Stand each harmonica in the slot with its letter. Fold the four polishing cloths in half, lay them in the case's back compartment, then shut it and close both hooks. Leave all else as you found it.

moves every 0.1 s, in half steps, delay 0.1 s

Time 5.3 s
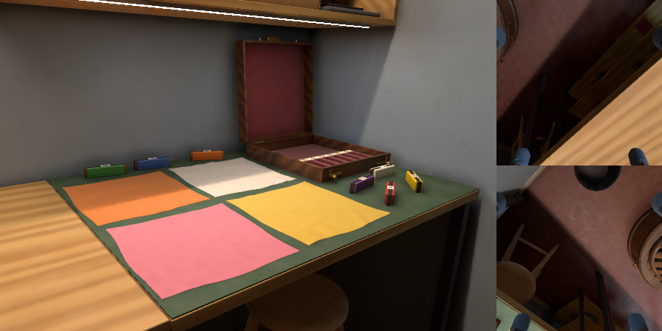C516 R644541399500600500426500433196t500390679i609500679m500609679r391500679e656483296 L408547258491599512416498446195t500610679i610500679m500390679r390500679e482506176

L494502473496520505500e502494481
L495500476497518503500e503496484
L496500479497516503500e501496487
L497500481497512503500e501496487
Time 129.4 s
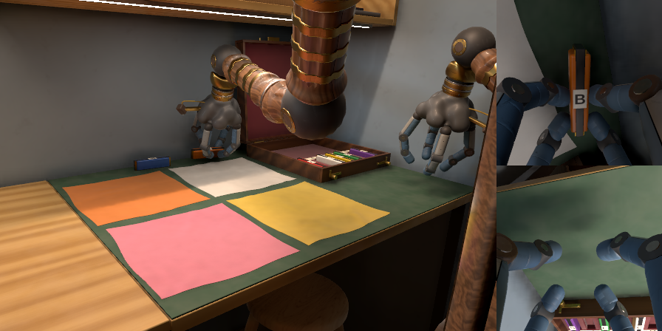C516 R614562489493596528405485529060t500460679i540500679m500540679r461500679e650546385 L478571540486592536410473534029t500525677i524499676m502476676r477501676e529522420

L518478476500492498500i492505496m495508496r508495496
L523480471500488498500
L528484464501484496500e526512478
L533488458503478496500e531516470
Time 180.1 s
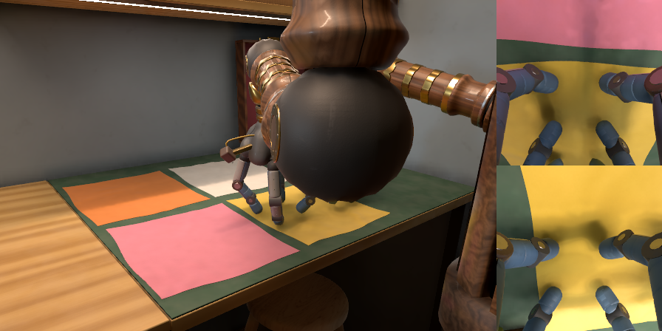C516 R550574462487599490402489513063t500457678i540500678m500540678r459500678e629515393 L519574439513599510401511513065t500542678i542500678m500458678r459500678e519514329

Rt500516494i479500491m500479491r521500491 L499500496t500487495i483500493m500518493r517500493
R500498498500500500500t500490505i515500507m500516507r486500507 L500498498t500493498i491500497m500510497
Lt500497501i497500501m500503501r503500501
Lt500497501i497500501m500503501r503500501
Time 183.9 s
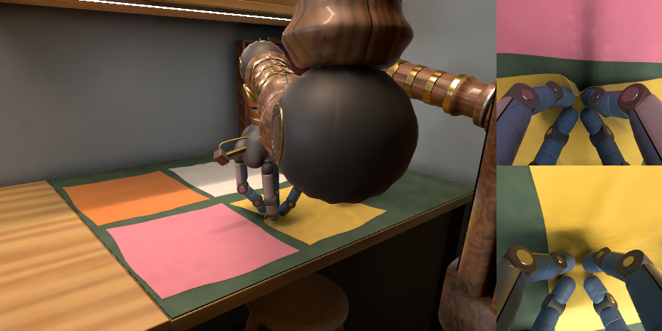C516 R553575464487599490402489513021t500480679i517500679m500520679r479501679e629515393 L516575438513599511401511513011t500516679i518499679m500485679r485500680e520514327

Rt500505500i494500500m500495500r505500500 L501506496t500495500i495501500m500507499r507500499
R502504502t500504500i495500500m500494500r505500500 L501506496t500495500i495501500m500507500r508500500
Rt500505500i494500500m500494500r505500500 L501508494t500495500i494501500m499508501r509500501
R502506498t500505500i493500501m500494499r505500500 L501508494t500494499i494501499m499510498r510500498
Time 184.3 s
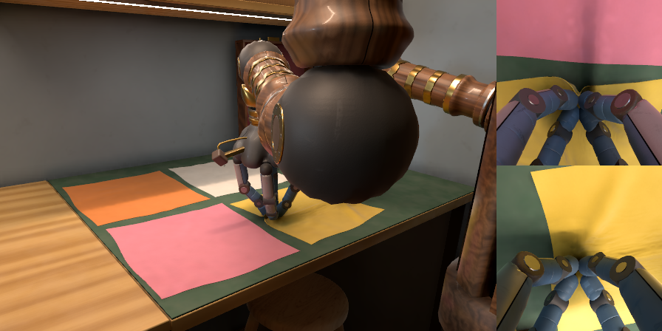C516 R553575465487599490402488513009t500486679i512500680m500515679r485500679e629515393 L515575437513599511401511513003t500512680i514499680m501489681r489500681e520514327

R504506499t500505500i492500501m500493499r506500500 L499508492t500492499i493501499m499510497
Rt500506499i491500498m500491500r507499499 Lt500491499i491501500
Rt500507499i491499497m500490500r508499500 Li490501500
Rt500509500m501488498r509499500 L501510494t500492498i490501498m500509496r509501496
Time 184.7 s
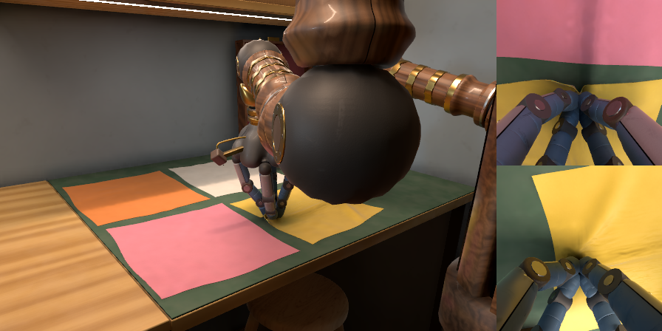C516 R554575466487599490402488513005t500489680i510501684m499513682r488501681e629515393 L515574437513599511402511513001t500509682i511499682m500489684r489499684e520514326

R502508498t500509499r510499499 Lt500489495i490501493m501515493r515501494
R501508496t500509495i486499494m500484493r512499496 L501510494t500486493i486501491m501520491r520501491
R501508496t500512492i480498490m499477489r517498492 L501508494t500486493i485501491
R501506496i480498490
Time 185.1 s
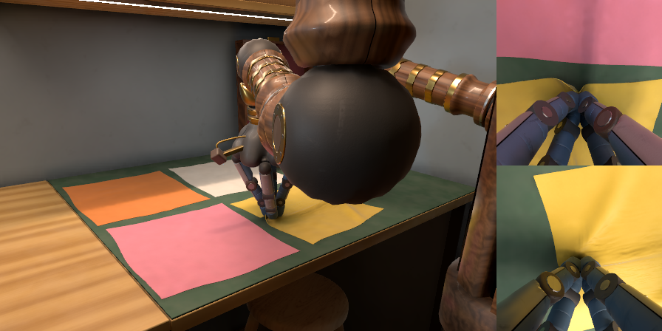C516 R554574466487599490402488513003t500491683i511502684m501514685r491502683e629515393 L515574437513599511402512513000t500509683i510499683m500490684r489499684e520514326

hold
R503504496 L501508494
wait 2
R503502496t500514492i478499489m499476488r519498491 L501506494t500485492i482501490m500522489r522501489
R503498496t500519488i470499483m499468482r526498485 L501502494t500479489i474501485m500530484r529501484
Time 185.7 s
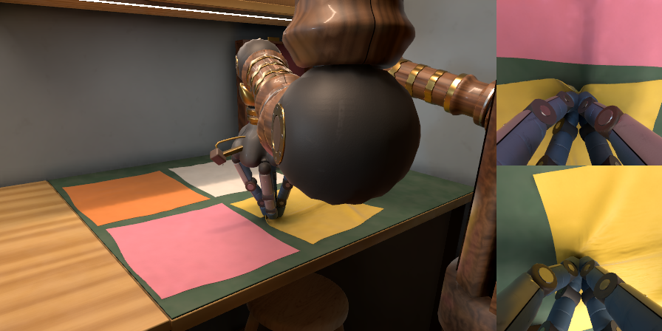C516 R554574466486599490402488513003t500490682i510501684m501512685r492502683e629515393 L515574437513598511402512513000t500508683i510499682m500489684r489499684e520514326

R501492496t500522486i466499480m499464479r531498482 L501494494t500477487i471501482m500534480r533501481
R500484498m499464479 L501486496m500534480r533501481
R500478498 L500478498t500477487i470501481m500534480
R500474500 L500476500t500477487r533501481
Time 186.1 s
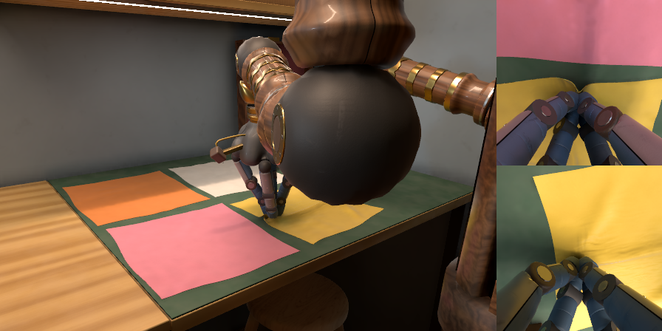C516 R554573465487599490402488513002t500490682i509500683m501512684r493501682e629515393 L515573436513599511402512513000t500508683i510499683m500490684r490499684e520514326

R500474500 L500474500
R502476498t500505497i493500497m499491496r504499499 L500474500
R500476498t500504497i497500496m499494495r501499497 L502476500t500496497i496501496m500506496r505501497
R500476498t500505497r502499496 L502476498t500498496m500505495r504501495
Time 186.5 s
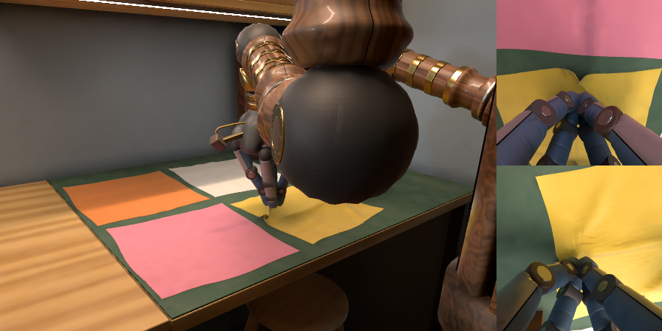C516 R554567465487599490402488513003t500489682i509500683m501512684r492501683e629515393 L515567436513599511402512513000t500508683i510499683m500490684r490499683e520514327

R500478498m499493494 L500478498
R500480500t500508496i491500494m499489493r508499495 L500480500i494501497
R500486500t500506497i492499496m499490495r506499497 L500486498t500494497i492501496m500508495r508501495
R500492498i493499496m500491495r506499497 Lt500494497i491501496m500509495r509501495
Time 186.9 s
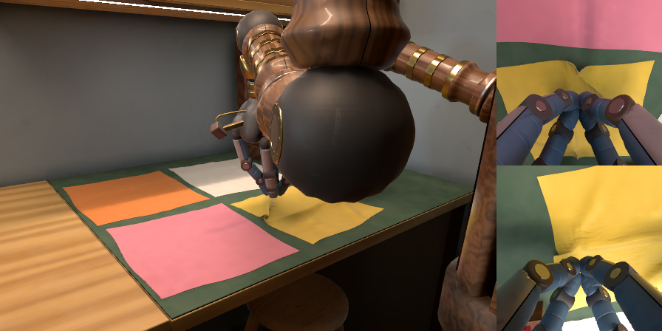C516 R554562465486599490402488513004t500490681i511501682m501513683r490502681e628515394 L515562437513599511402512513002t500510681i512499681m500488682r488499682e519514328

R500496498t500505497i493500496 L502498498
Lt500495497i493500496m500508496r508500496
Rr506499496
Ri492500496m500490495 Li493500496
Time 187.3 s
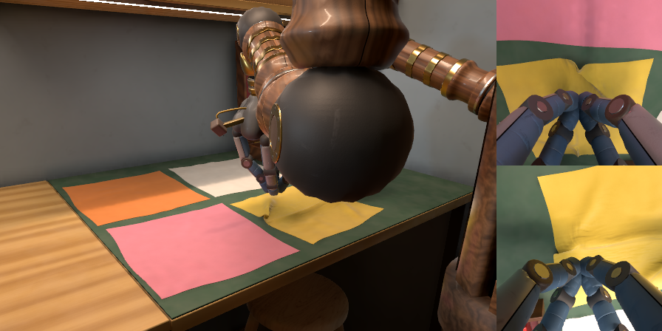C516 R554561465487599490402488513004t500490681i511501682m501514682r490502681e628515394 L515561437513599511402512513002t500510681i511499681m500488682r488499682e519514328

Rt500505497r507499496 Li492500496m499509495r509501495
Ri492500495m500489494 Lt500494497
Rr507500496
Rt500506497i491500495 Lt500495497
Rm500489494 Li492499496
hold
Rt500505497i492499495r507499496 Lt500494497
Lm499509495
Rm501489494 L500498498500498500500r509501495
Rt500505497i492500496 L500498498500496500500t500495497
Rt500503497i494500496m501492495r505500497 L500500498498490500500t500496497i494499496m499507495r507501495
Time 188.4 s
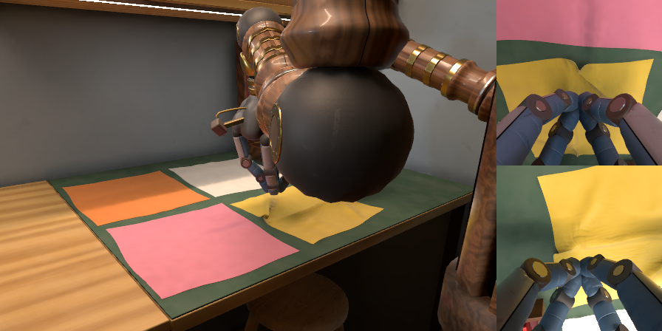C516 R554561465487599490402488513004t500490680i511501681m501513682r490502680e628515394 L515561437513599511401512512002t500510680i511499681m500489681r488499681e519514328

R500500498t500501498i496500497m500495496r502500498 L500500498496482497500t500498497i496499497m499505496r505502496
R500502500t500494499i504500498m500502497r494500499 L502500498496476497500t500505498i504499498m499497497r497502497
Rt500497499i502500499m500499498r496500499 L502502498496470497500t500503499i501499499m499500498r500502498
R500500498t500493500i506500500m501504499r492500500 L502502498497468495500t500506500i506499499m499495499r495501499
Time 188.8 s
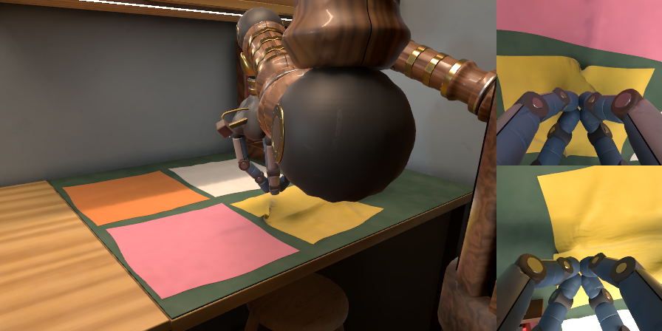C516 R554562466487599490402488513008t500487679i513501679m501514680r488502679e628515394 L515562436513599510401514496006t500513678i513499679m499487679r487501679e520514328

R500502498t500497500i504500500m501503499r496500500 L502502498497468495500m500496500r497500500
R498502498t500494500i507500500m500506499r493499500 L502502498496468497500t500507500i508500500m500493500r493500500
R498502498500500502500t500498500i503500500m499503500r497499500 L502502498494468497500t500502500i503501500m501497500r497500500
Rt500495500i506500500m499506500r495499500 L502500498495468495500t500505500i505501500m501494500r494500500
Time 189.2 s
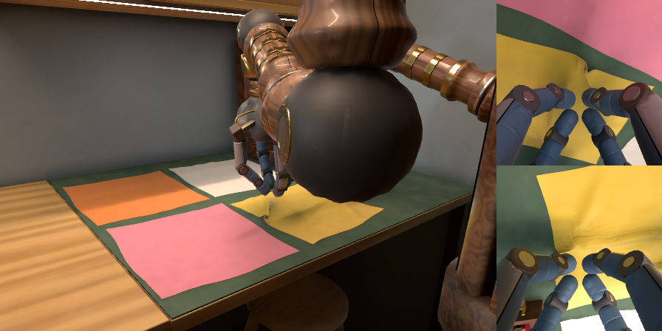C516 R553562466486599490402488513018t500481678i518501679m502518678r481501679e628515394 L515562436513599511406516471018t500519679i519498679m498482679r482501679e521514328

Rt500498500i503500500m499503500 L502500498497468495500t500502500i502501500m501497500r497499500
R500500500t500495500i505499500m500505500r495500500 L502502498497468495500t500505500i505500500m500494500r495499500
R500502500t500498500i502499500m500503500r497500500 L502502498497468495500t500502500i503500500m500498500r498499500
R500502498t500495500i505500500m500505500r495499500 L502502498496468497500t500505500i505500500m500495500r495500500
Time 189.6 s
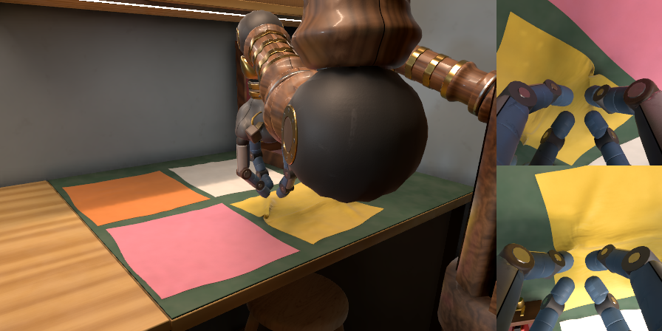C516 R553562466486598489402487513027t500477678i523500679m501523678r477501679e628515394 L516563436514598511416518448026t500523679i523499679m499477678r477500679e522514328

R498502498t500498500i502500500m499502500r498499500 L500500498494468497500t500501500i502501500m501498500r498500500
Rt500496500i505500500m499505500r496499500 L500500498495468495500t500505500i505501500m501495500r495500500
Rt500498500i502500500m499502500r498500500 L502502498497468495500t500501500i502501500m500498500r498500500
R500500500t500495500i505500500m500505500r495500500 L502502498497468495500t500505500i506500500m500494500r494500500
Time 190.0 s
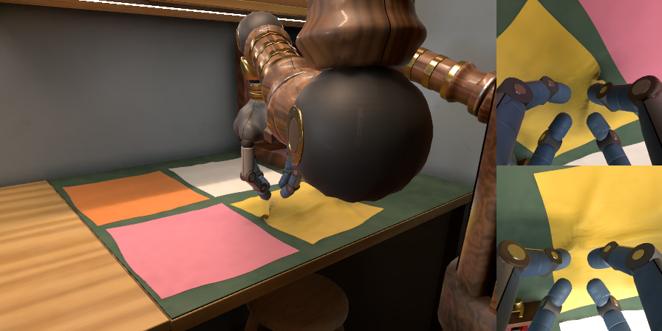C516 R553563466486598489402487513035t500473678i527500679m500527678r473500679e628515394 L516563436514598511433518428034t500527679i527500678m500473678r473500678e523514328

R500502498498500502500t500498500i502500500m500502500r498500500 L502500498497468495500t500502500i502500500m500498500r498500500
R500502498t500495500i506500500m500506500r494500500 L502500498496468497500t500506500i506500500m500494500r494500500
Rt500498500i503500500m500502500r498500500 L502502498494468497500t500502500i502500500m500498500r498500500
R498500500t500495500i506500500m500506500r494500500 L502502498495468495500t500506500i506500500m500494500r494500500
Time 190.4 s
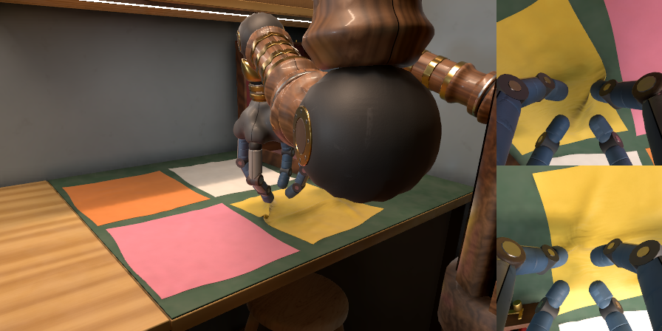C516 R553563466485598488402487513044t500468678i531500679m500532678r469500678e627515395 L516564436514598511453517413044t500532679i531500678m500469678r469500678e524514328

R498502500t500498500i502500500m500502500r498500500 L502502498497468495500t500502500i502500500m500498500r498500500
R498502498t500494500i506500500m500506500r494500500 L502502498496470497500t500506500i506500500m500494500r494500500
R499502496t500498500i502500500m500502500r498500500 L502500498496472497500t500501500i502500500m500498500r498500500
R497504495t500494500i506500500m500506500r494500500 L506504501496476497500t500506500i506500500m500494500r494500500
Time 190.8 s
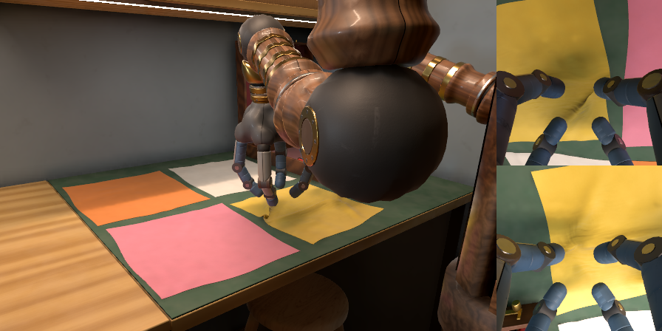C516 R552564466485598488402487513054t500463678i536500679m500536678r464500678e627515395 L517564436515598511476514404053t500537679i536500678m500464678r464500678e525514328

R492508497t500498500i502500500m500502500r497500500 L510508503498482498500t500502500i502500500m500498500r498500500
R488512496t500494500i506500500m500507500r493500500 L512510504500490498500t500506500i507500500m500493500r493500500
R487514492t500498500i503500500m500503500r497500500 L516512504500496498500t500501500i502500500m500498500r498500500
R487514492t500494500i507500500m500507500r494500500 L517514507500498500500t500506500i507500500m500493500r493500500
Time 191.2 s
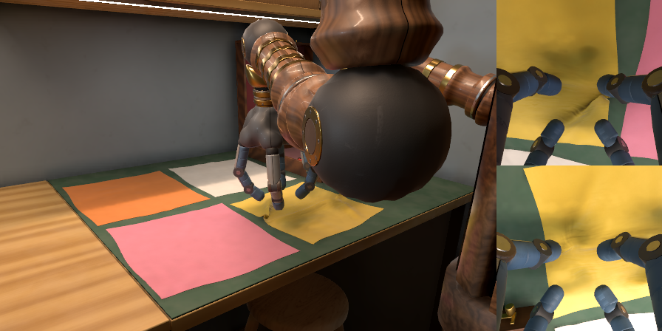C516 R550566465485598488402487513064t500458678i541500679m500541678r459500678e627515395 L519566437515598512488514402063t500542679i541500678m500459678r459500678e526514328

R487514492t500498500i503500500m500502500r498500500 L517514507t500502500i502500500m500498500r498500500
R489516494t500496500i504500500m500504500r496500500 L513514506t500505500i505500500m500495500r495500500
R495518495 L510516503
R496516497i502500500 L506516501
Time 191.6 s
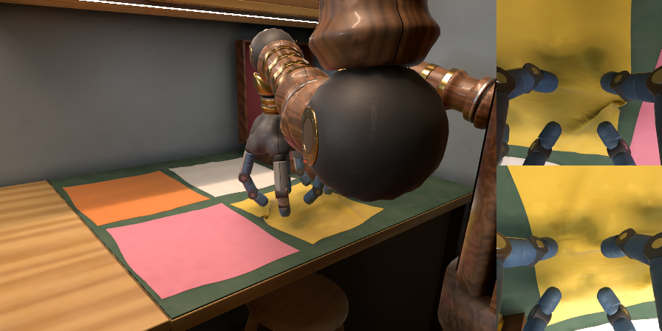C516 R548570464485598488402487513072t500454678i546500679m500546678r455500679e627515395 L522570439515598512489513402072t500546679i546500679m500455678r454500678e526514329

R498514498 L504514499
R500510498 L502510498
R502506498 L500506498
hold
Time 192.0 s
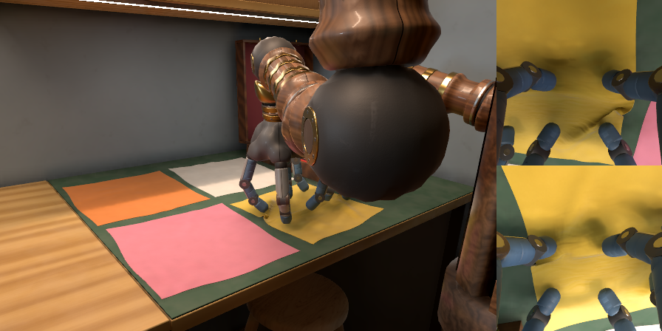C516 R547573464485598488402487513075t500453678i547500679m500547678r453500679e627515395 L523573439515598512489513402075t500547679i547500679m500453678r453500679e526514328

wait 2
R500500498 L502500498
R500504498 L502504500
R500506498 L502506500
R498504498 L502504500
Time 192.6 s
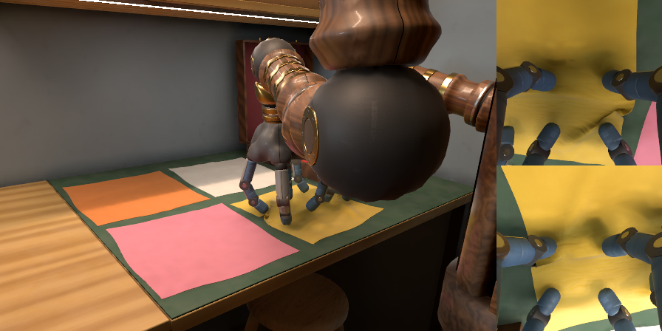C516 R547574464485598488402487513075t500453678i547500679m500547678r453500679e627515395 L523574439515598512489513402075t500547679i547500679m500453678r453500679e526514328

R498506498t500500501 L502504498
Rt500500501
R500504498r499500501 L502504500i498500500m500501500r502500500
Lt500497499i494500498m500506498r506500498
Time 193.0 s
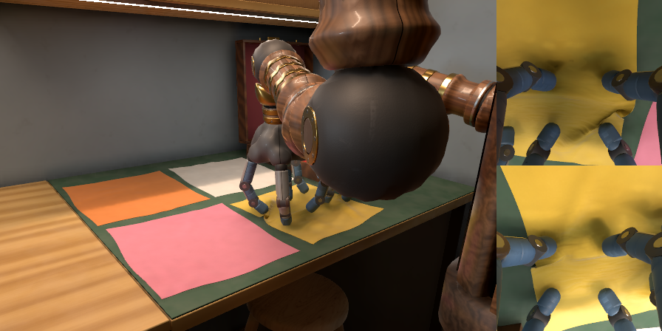C516 R547574464486598489402487513074t500453678i547500679m500547678r453500678e627515395 L523574439514598511489513401075t500547678i547500679m500453678r453500678e526514329

Lt500494499i491500498m500509498r509500498
Rt500499501
L500504498t500502501i505500502m500495502r495500502
Rr498500501 L500502498t500505502
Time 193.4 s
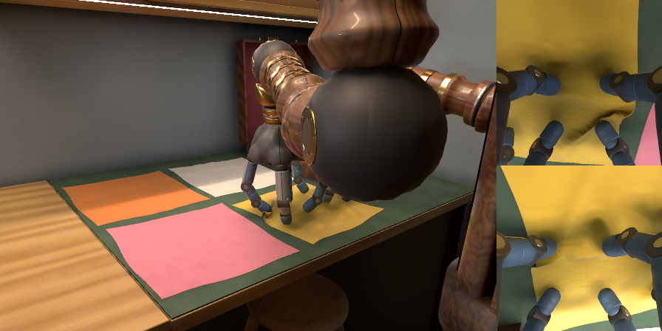C516 R547574464486598489402488513074t500453679i547500679m500547678r453500679e627515395 L523574439514598511489513401063t500543677i540500677m500460677r460500677e526514329

R500504498 Lt500506502
Lt500507502r495500501
Rt500501500i499500500r500500501 Lt500504502i499500500m500501500r497500501
Rt500502499i497500499m500498499r503500499 L498504498
R500504500t500506498i493500498m500494498r508500498 L498506498t500503502r499499501
